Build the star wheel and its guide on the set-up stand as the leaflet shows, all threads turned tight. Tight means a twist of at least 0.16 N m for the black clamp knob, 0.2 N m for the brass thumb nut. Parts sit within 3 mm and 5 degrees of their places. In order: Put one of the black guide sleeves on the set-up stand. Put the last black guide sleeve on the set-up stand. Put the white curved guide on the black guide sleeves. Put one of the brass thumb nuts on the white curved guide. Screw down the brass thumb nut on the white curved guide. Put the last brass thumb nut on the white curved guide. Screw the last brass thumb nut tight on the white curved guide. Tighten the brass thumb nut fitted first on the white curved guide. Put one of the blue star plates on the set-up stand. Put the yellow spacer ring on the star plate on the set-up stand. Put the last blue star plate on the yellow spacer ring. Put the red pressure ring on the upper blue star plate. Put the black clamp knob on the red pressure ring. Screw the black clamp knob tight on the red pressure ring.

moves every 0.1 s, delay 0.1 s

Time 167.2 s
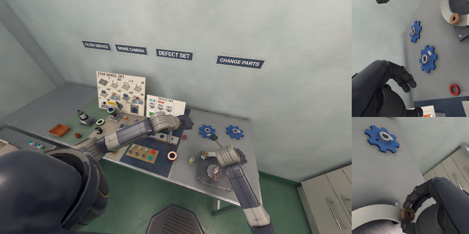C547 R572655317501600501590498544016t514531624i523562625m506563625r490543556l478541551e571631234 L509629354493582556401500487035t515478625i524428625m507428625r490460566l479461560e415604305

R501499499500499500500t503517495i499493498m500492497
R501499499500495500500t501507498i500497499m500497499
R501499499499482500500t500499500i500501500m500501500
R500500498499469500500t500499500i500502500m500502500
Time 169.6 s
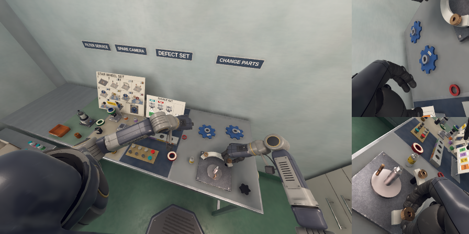C547 R572655317499600500407499537017t514531624i524563625m506563625r490540565l479539558e597617238 L509629354492582556401500487035t515478625i524428625m507428625r490460566l479461560e414604305

R498499500500559500500i498490497m500490496r500500497l501500497
R498498500500558499500r500500497
R498498500500556499500m500491497r500500497l500500498
R499498500500555499500t503519494r500500497l500500498
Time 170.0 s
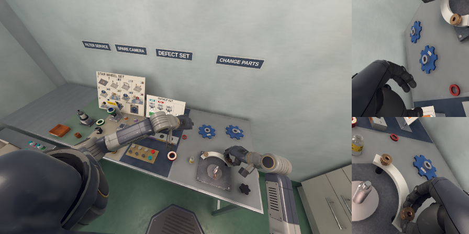C547 R572655317499600501469499595017t515531624i524563625m506562624r490540561l479539555e573631223 L509629355492582556401500487035t515478625i524428625m507428625r490460566l479461560e414604305

R499498500500551499500
R499498500501542499500e465500499
R499499499500535499500i499492498r500501498l500501499
R499499499500532499500e533500502
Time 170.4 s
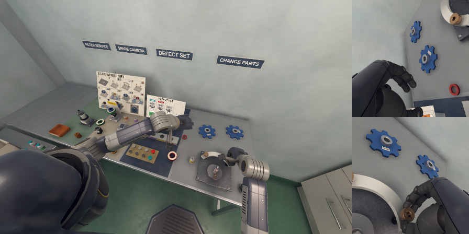C547 R572655317499600501538499592017t514530624i523562625m506562624r490540559l479539553e548634221 L509629355493583556401500487035t515478625i524428625m507428625r490460566l479461560e415604305

R499500499500533499500e554498511
R499499499500536499500t505520493r500501499l500501499
R500499500499538499500
R500498500500529499500t502510497i499496498m500496498
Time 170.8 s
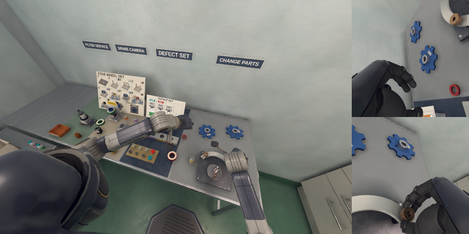C547 R572655317500600501579499561017t515531624i524562625m507562625r490541557l478541552e565633226 L509629355492582556401500487035t515478625i524428625m507428625r490460566l479461560e414604305

R500498500500513499500t499500500i500499500m500501500r500499500l500499501
R500499500499494499500t499499500i500501500m500502500
R500499499499475500500t500498500i500503500m500503500
R500500498500464500500t500497500i500504500m500504500
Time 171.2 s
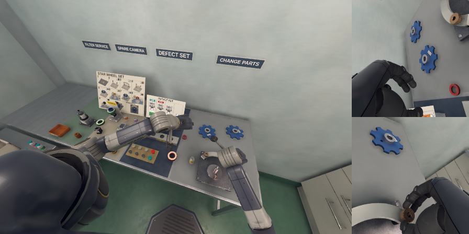C547 R572655317501600500584499554020t514528624i524563625m507564625r491540557l478540552e571631232 L509629354493583556401500487035t515478625i524428625m507428625r490460566l479461560e415604305

R500500498500463500500t500496500i500506500m500505500r500500502l501500502
R499498499501465500500t501496500r500500504l501499503
R500498500501465499500t501498500r500499504
R501500500501465499500r499501505
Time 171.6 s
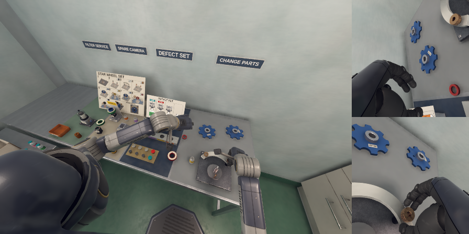C547 R572654317500600501545499589030t514524624i524569625m507569625r491540560l479539554e552634222 L509629355493582556401500487035t515478625i524428625m507428625r490460566l479461560e415604305

R501501499500458500500r499501504l500501503
R501501498500449500500l500501503
R501500498500443500500r500500502
R501500498500441500500r500500502l500500502e586479513
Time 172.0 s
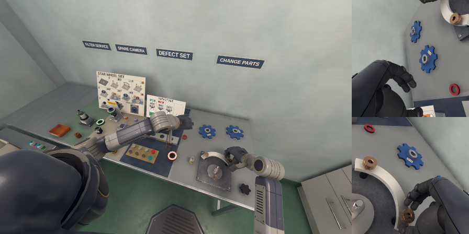C547 R572655317500600501479499598031t515524624i524569625m507569625r490541564l479540558e559633222 L509629355493583556401500487035t515478625i524428625m507428625r490460566l479461560e415604305

R501499498500440500500
R500500498500440501500t500502500i500498500m500499500r500500501
R499499499500440501500t500505500i500496500m500496500
R499499499500440500500
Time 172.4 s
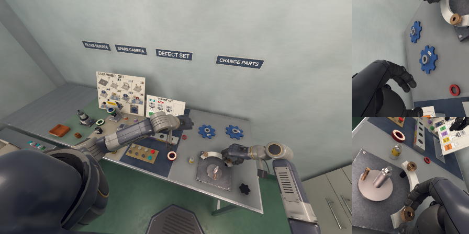C547 R572655317498600501411498545029t515525624i524569625m507569625r490541566l478540559e591623231 L509629355492582556401500487035t515478625i524428625m507428625r490460566l479461560e414604305

R499499499500440500500t500504500i500496500m500496500
R499499500500444500500t500504500i500496500m500496500
R499498500500481500500t500501500i500496500m500496500e504487520
R499499499500528500500t501505498i499498499m500499499r500500499
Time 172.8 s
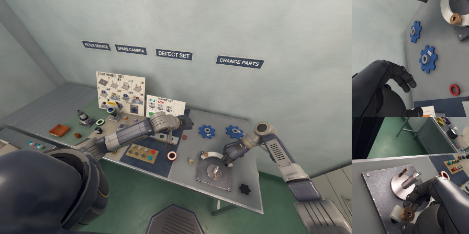C547 R572655317499600499406498466020t515529625i524564625m507564625r490540566l478540559e602608253 L509629354492583556401500487035t515478625i524428625m507428625r490460566l479461560e414604305

R500500497500554500500t501514496i498495498m499497498r500500497l501500498
R501499496500560500500t503522493i498492497m499493497e478534446
R499499498500560500500t504520494r500500497l501500497e466533449
R498499499500560500500i499490497m500491497r500500497
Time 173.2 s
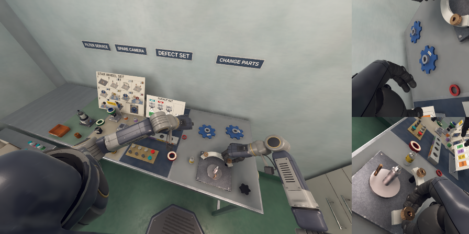C547 R572655317498600500409499541017t512532623i523564625m506563624r490540564l479540557e597618237 L509629354492582556401500487035t515478625i524428625m507428625r490460566l479461560e414604305

R498499499500560500500t506518494l501500498
R498499500501560499500r500500497l500500498
R498499500500559499500l500500498
R498499500500558499500
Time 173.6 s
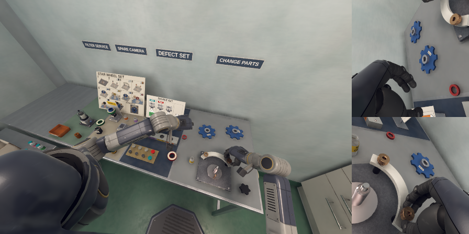C547 R572655317499600501475499597016t514531624i524563625m506562624r490540560l479540555e570632223 L509629355492582556401500487035t515478625i524428625m507428625r490460566l479461560e414604305

R498499500500550499500t505520493m500493497r500501497l500501498
R499498500501540499500
R499499500500535499500
R499499499500534499500r500501498l500501498
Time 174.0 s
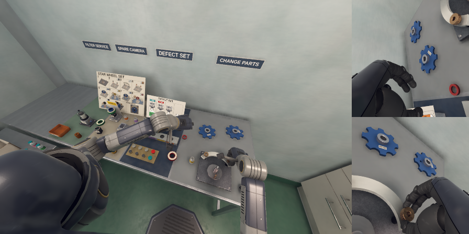C547 R573655317500600501543499590016t514531624i524563625m506562624r490541558l478541552e548634221 L509629355493583556401500487035t515478625i524428625m507428625r490460566l479461560e415604305

R499499499500535499500
R499499500500537499500
R500499501500536499500t505519494r499502499
R500498501501524499500
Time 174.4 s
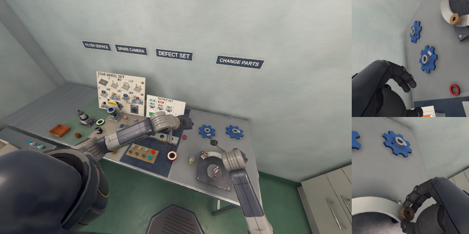C547 R572655317501600500583499556016t514531624i524563625m506562624r490542556l478541551e568632228 L509629355492582556401500487035t515478625i524428625m507428625r490460566l479461560e414604305

hold
hold
hold
R500500499500500500500
hold
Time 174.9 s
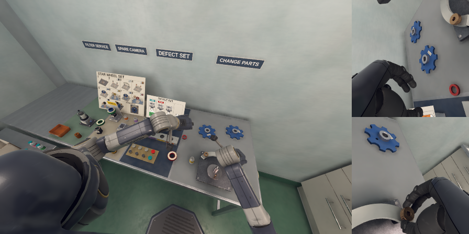C547 R572655317501600500590499544016t514531624i524563625m506562624r489543556l478542551e572631234 L509629355492582556401500487035t515478625i524428625m507428625r490460566l479461560e414604305

hold
hold
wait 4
R500499500500499500500t504515496i498493498m500494498
R500498501500495500500t501505499i499498499m500498499
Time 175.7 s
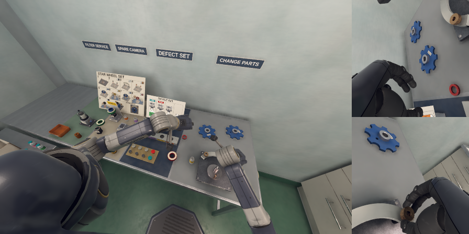C547 R572655316501600500590499544016t514531624i524563625m506562624r489543556l478542551e572631234 L509629355492582556401500487035t515478625i524428625m507428625r490460566l479461560e414604305

R500499500500482500500t500499500i500501500m500501500
R500500499500469500500t500499500i501502500m500502500
R499500499500463501500t500498499i501503500m500504500
R499499500501463500500t500497500i500504500m500505500
